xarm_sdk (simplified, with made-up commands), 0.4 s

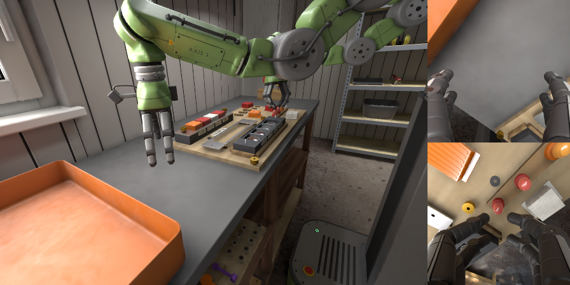R 394 -75 939, -15 15 -98, -72 -70 0, 25, tips 18 -20 147, 18 20 146, -18 20 146, -18 -20 146. L 488 519 967, 0 0 -100, 69 -72 0, 126, tips 18 74 147, 18 -74 147, -18 -74 147, -18 74 147. Base. Camera 144 801 1152, 52 -75 -40, -83 -55 -6
right.set_servo_cartesian([394.3, -74.6, 939.2, 179.8, 12.3, -45.8])
right.set_gripper_position(165)
right.move_thumb(18.3, -20.4, 146.7)
right.move_index(18.4, 20.1, 146.4)
right.move_middle(-18.4, 19.8, 146.1)
right.move_ring(-18.4, -20.2, 146.4)
left.set_servo_cartesian([488.4, 519.0, 967.0, 179.7, 0.0, 43.8])
left.set_gripper_position(850)
left.move_thumb(18.4, 74.0, 146.6)
left.move_index(18.4, -74.1, 146.5)
left.move_middle(-18.4, -74.1, 146.5)
left.move_ring(-18.4, 74.1, 146.5)
base.move(0.0, 0.0, 0.0)

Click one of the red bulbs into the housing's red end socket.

right.set_servo_cartesian([394.5, -74.3, 933.4, 179.7, 12.2, -45.8])
right.set_gripper_position(166)
right.move_thumb(18.3, -20.5, 146.7)
right.move_index(18.4, 20.2, 146.4)
right.move_middle(-18.4, 19.9, 146.0)
right.move_ring(-18.4, -19.7, 146.3)
left.set_servo_cartesian([488.3, 518.8, 967.1, 179.7, -0.1, 43.8])
